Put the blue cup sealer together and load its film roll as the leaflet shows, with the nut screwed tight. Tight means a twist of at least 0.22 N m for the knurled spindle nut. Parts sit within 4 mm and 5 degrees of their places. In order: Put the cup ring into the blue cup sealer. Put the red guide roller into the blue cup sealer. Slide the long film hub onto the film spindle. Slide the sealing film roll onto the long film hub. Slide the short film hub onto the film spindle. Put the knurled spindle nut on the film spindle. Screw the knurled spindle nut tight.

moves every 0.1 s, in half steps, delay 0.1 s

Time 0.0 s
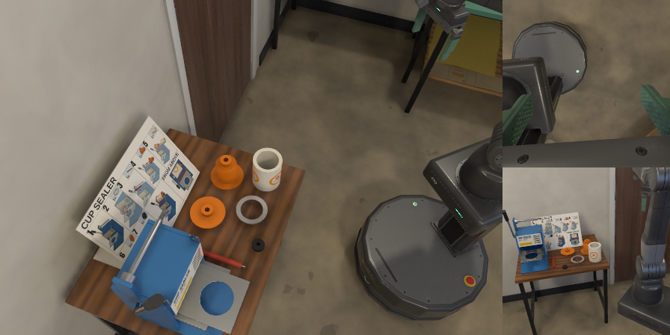C558 R625691472500600500462500592110e697627414

hold
R499500498 B504499497
B515495490
B529490481
B542486473
B550483468
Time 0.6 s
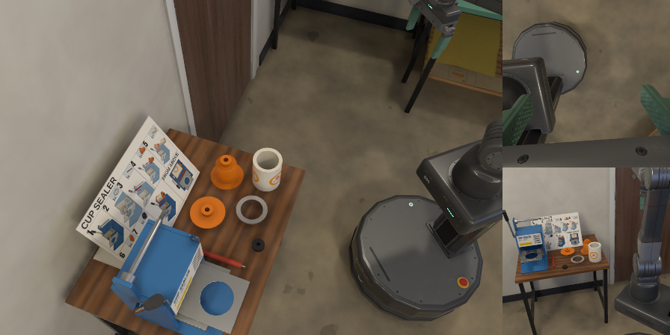C558 R616691475500600500467500594110e684627414

B554481465
B554481465
B549483467
B540486473
B528490481
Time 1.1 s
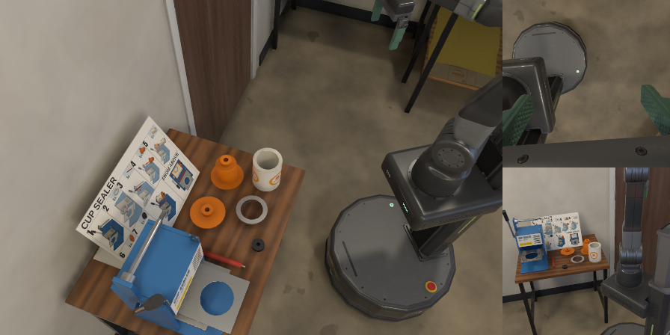C558 R593691485500600500479500598110e654627415

B514495491
hold
hold
hold
hold
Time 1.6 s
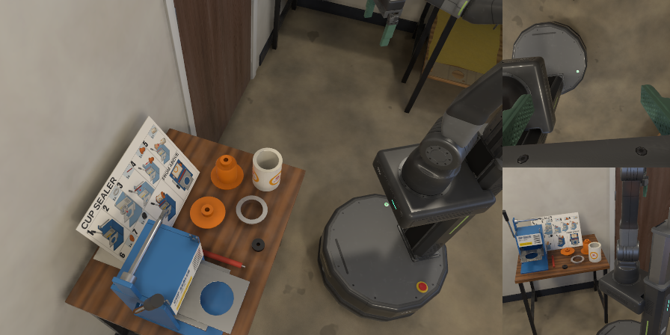C558 R592691486500600500480500598110e651627416

hold
hold
hold
R481522484499496498500
R458546470497492499500
R441566457496490498500
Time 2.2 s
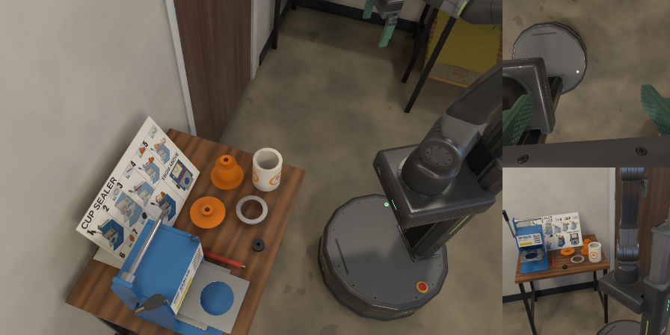C558 R587696483501600499477501597110e650627417

R431576449496488498460
R424582446496488498460
R424584446496488498460
R424584446497488499460
R424584446498488501460
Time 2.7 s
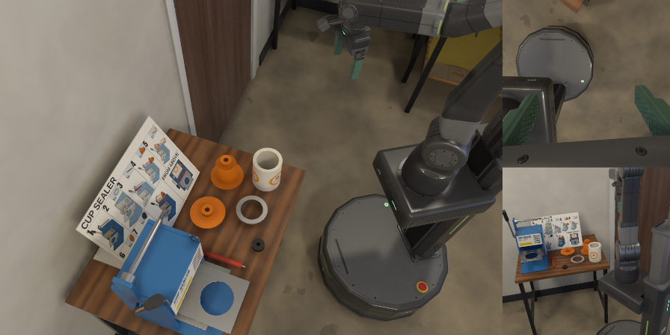C558 R569716471504600496468505595076e637627425

R424584446498488501474
R426586445500488500500
R424586446501488502500
R424584446499488503500
R424584446500488504500
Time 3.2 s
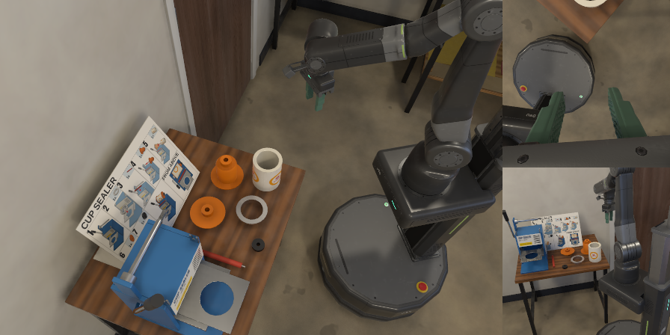C558 R548740456505600497457505590044e614631428

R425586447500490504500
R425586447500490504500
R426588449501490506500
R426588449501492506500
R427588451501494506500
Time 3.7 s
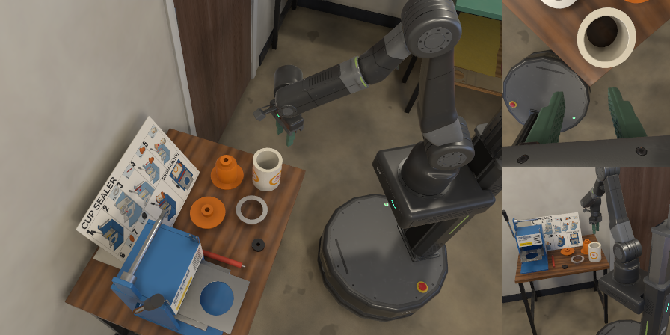C558 R528764441502600498448503586044e587642423

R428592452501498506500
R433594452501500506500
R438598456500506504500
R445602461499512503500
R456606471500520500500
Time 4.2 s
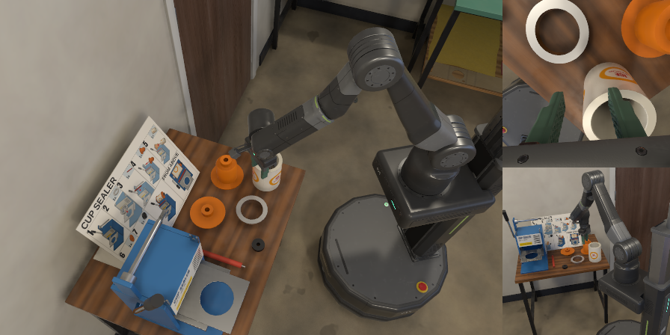C558 R510790428499600499450500586044e564661416

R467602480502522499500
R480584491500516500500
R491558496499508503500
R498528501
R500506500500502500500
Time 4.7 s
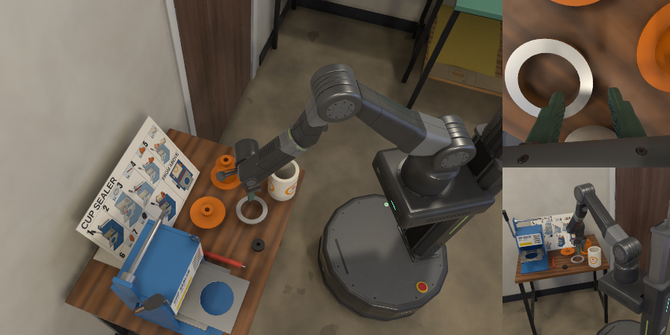C558 R503813425500600500461500592044e552676413

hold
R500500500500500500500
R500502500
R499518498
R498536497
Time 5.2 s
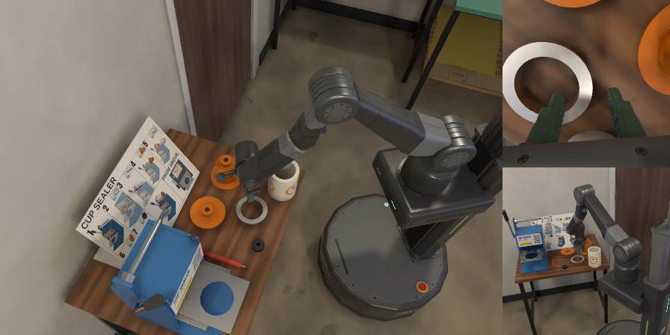C558 R503813425500600500462500592044e551678413

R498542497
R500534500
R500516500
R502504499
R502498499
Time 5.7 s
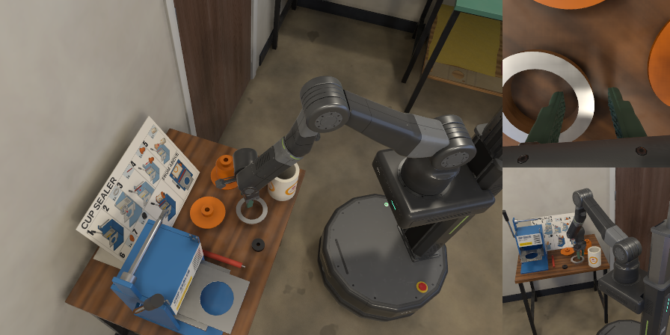C558 R502822424500600500462500592044e548683413

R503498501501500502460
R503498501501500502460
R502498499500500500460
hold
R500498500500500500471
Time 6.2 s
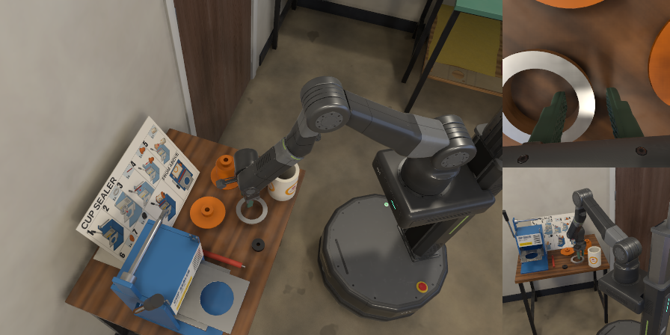C558 R502822424500600500462500592016e548683412

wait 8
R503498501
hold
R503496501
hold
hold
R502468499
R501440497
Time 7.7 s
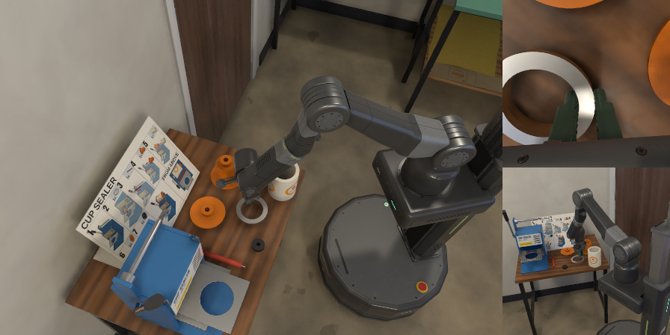C558 R503821424500600501462500593016e549681413

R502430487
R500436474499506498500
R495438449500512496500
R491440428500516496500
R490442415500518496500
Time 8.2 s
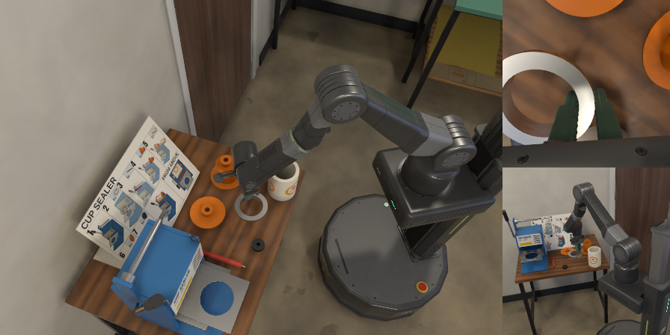C558 R501802414502600501469500595016e557670407

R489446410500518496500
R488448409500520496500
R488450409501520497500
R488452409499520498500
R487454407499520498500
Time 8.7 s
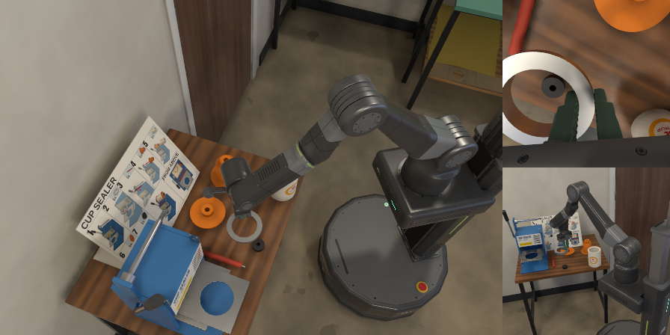C558 R498788389505600501488500599016e563667395

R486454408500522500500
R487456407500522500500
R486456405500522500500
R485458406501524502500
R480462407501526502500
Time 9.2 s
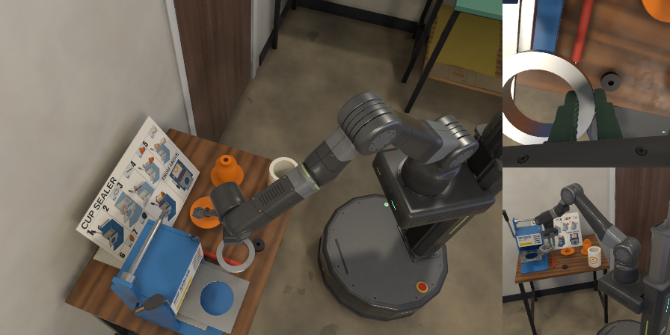C558 R494778365505600501507499600016e566669383

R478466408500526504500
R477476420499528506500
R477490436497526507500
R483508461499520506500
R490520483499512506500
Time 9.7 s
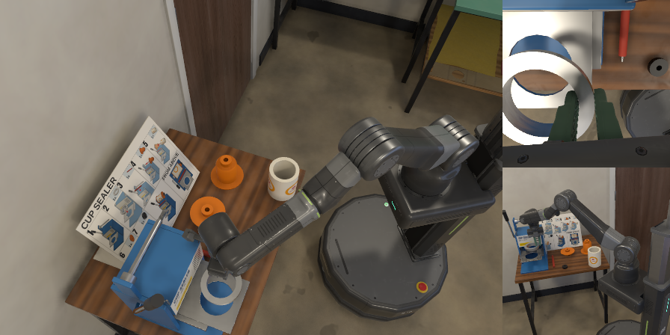C558 R488772344502600501531499595016e566676374

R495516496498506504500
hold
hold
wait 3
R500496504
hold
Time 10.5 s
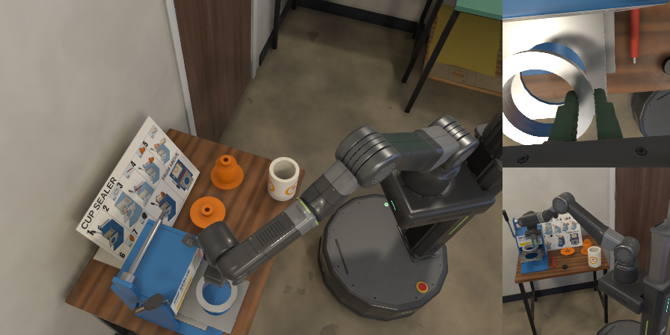C558 R487776342500600500535500594016e565678373

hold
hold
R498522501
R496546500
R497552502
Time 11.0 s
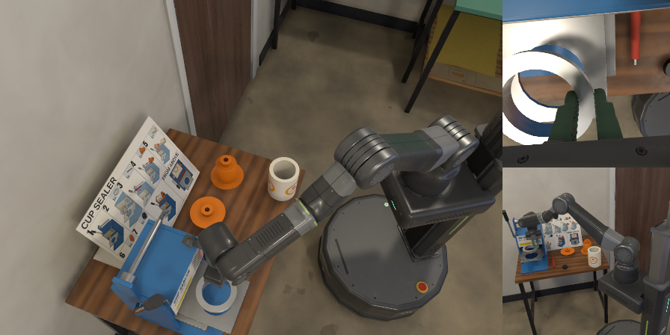C558 R486781342500600500535500594016e564681372

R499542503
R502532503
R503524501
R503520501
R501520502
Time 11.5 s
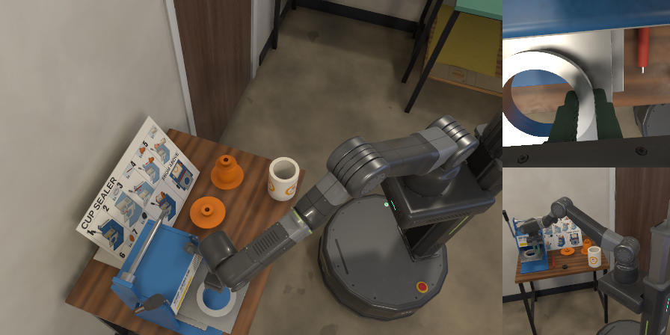C558 R486791342500600500535500594016e561685371

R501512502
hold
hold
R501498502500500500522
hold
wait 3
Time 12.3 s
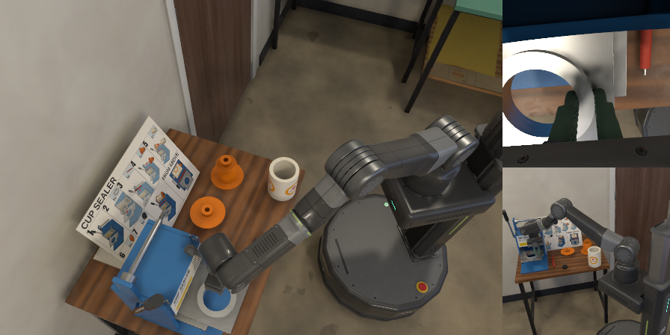C558 R486792342500600500535500594019e561687371

hold
hold
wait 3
R501468502
R501440502
R503432505
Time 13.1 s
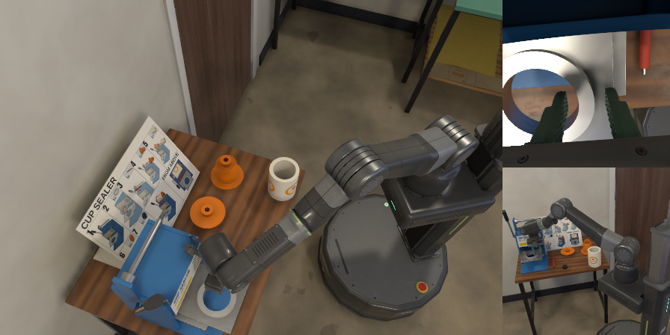C558 R485788342500600500535500594038e562683372

R506448510499500498496
R514476531
R523502552501498497500
R532524572501496497500
R533538581499496498500
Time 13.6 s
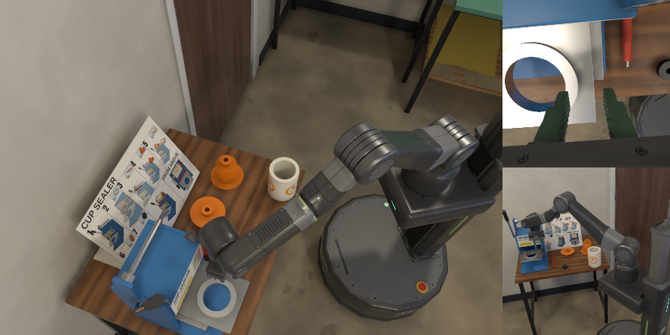C558 R489781350501600500534499594034e565675377

R528552579496498500500
R520562570492498502500
R506576552489500505500
R494584536486502508500
R488572519488502507500
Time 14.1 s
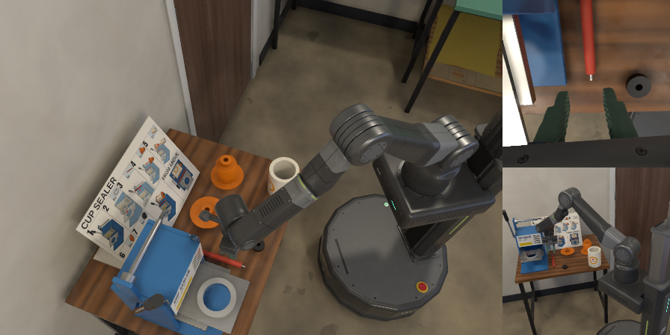C558 R494798368499600493533507594034e559677385

R490550506
R496526500498500504500
hold
R501496502500500500500
hold
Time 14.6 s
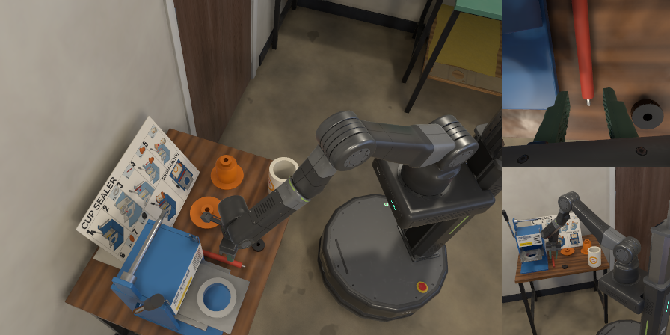C558 R492808370496599489533512594034e556681385

hold
R500526500
R498552497
R499560494
R499550494
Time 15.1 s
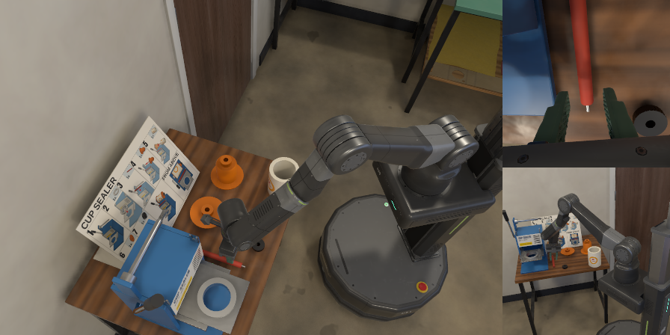C558 R491815369496599489533512594034e553688384

R500540496
R501532497
R502518499
hold
hold
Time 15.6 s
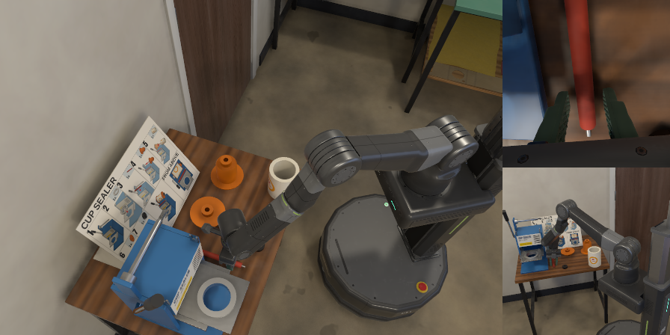C558 R491824368496599489533512594034e551694382

R503498501500500500466
hold
hold
hold
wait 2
R500466500
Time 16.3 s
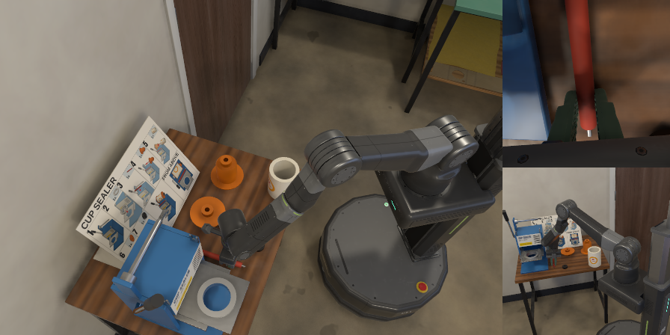C558 R491824368496599489533512594017e551693382

R501432502
R508402505502498503500
R514388508506494506500
R512376509510492508500
R511374510512494509500
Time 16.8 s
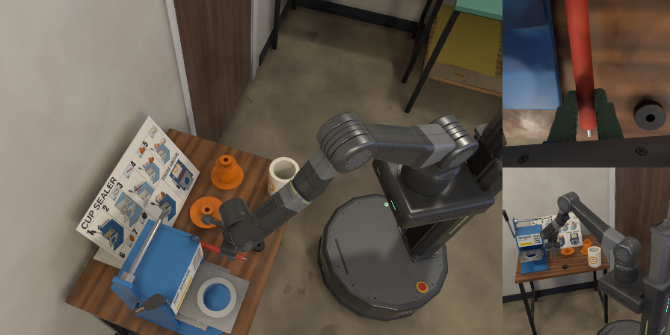C558 R492802369493599491530510595017e561674385

R509372511515492509500
R505372509513488510500
R500372504515482512500
R496374500517476513500
R487380494519464512500
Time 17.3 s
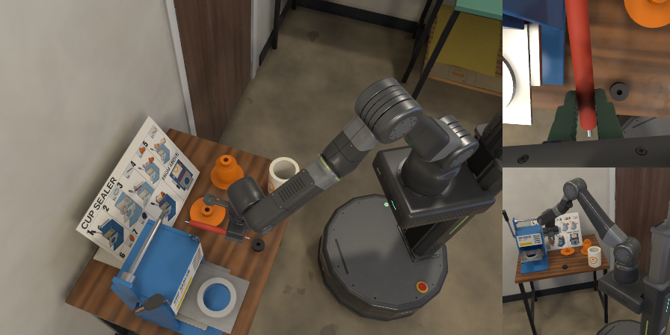C558 R493767371483599503517500598017e578655389

R477394486521454511500
R469418479521448508500
R464438475521446504500
R462456472522444501500
R459464471521444499500
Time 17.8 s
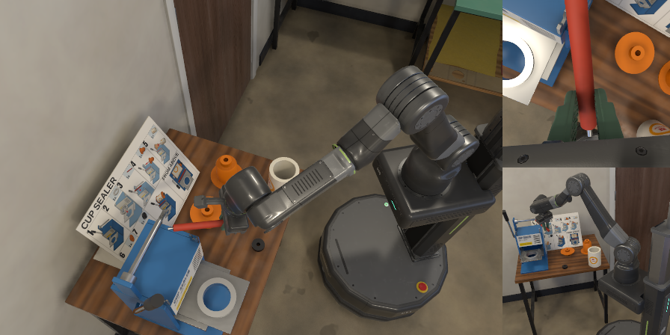C558 R485744365473596511472481594017e581653387

R456472471521444499500
R453476470521444499500
R453484470521444499500
R453488470521446499500
R454494472519448500500
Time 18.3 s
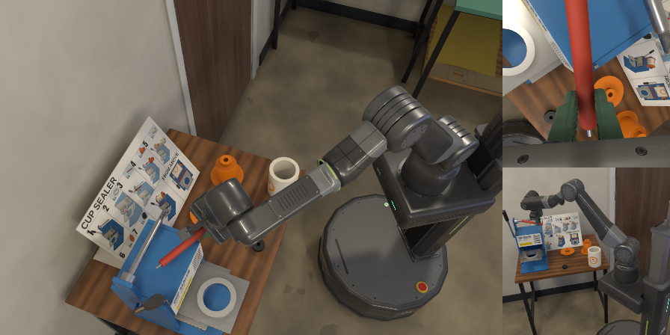C558 R471737356468593515426465557017e574662380

R458502474516454499500
R471514483510468501500
R485522491504484502500
R495514496501494502500
R500504500
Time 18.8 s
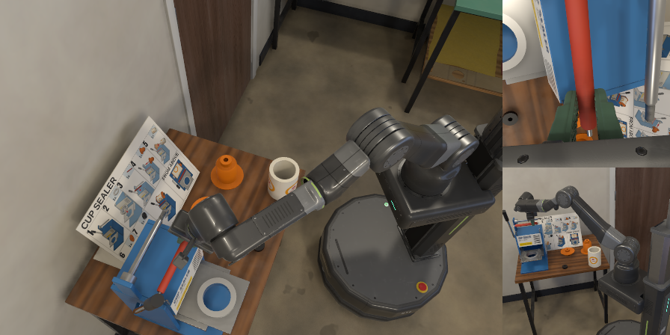C558 R464741351464592514414461533017e570669377

hold
hold
R504516502
R504536502
R504538502
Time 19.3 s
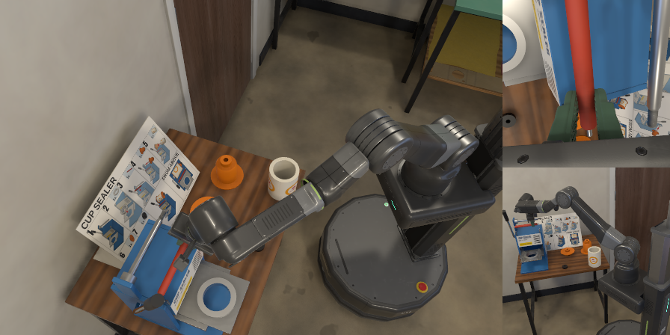C558 R465744351464592514414461533017e569670376

R504530502
R504524502
R502520503
R501518502
R501516502
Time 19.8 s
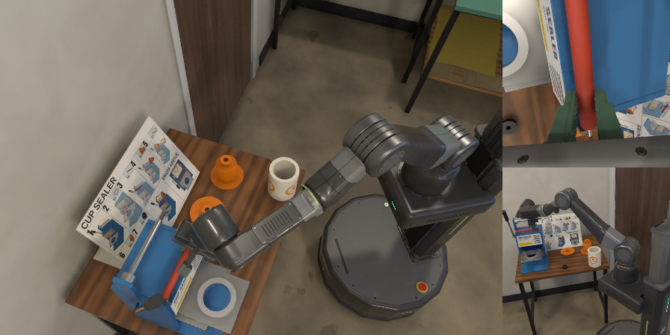C558 R465753351464592514414461533017e568672376

R501510502
hold
hold
R502500503500500500517
hold
hold
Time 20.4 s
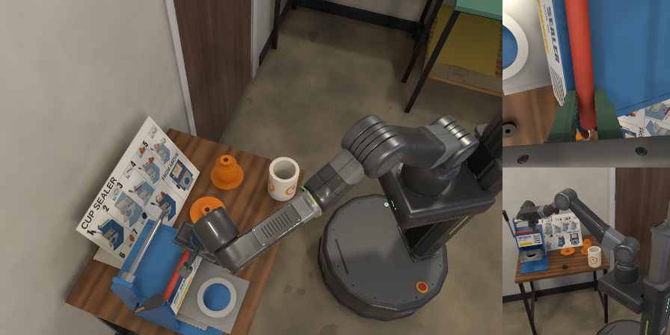C558 R465754351463592514414461533029e568672376

hold
hold
R503498501
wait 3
R512468497
R525440494
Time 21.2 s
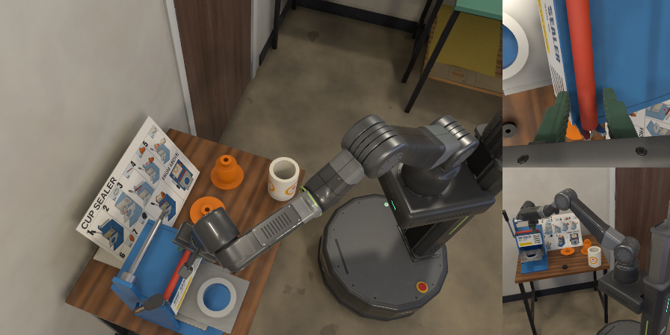C558 R465754351464592514414461533034e569671376

R530432496
R525448503503500498540
R521478527510500494540
R518508552517500490540
R517534577521500485540
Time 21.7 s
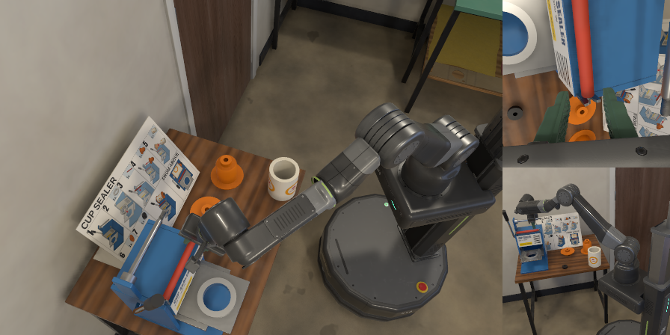C558 R471742354466592519413461531034e573665378

R516550591526500482540
R516556598529500482540
R515558597529500482524
R516558596528500480500
R515560594525500480500
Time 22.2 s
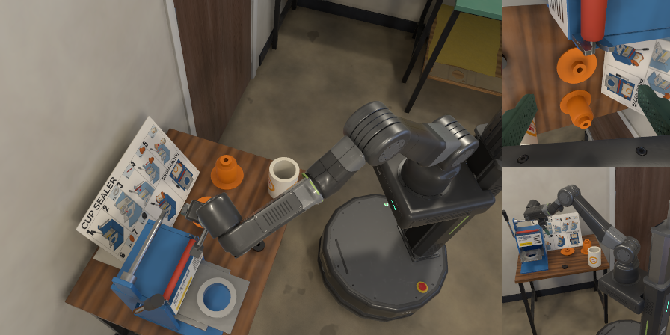C558 R476758381483588544407471521104e566671382

R514558595525500480500
R515560594525498480500
R514560592525498480500
R514558592525500480500
R514560592522500479500
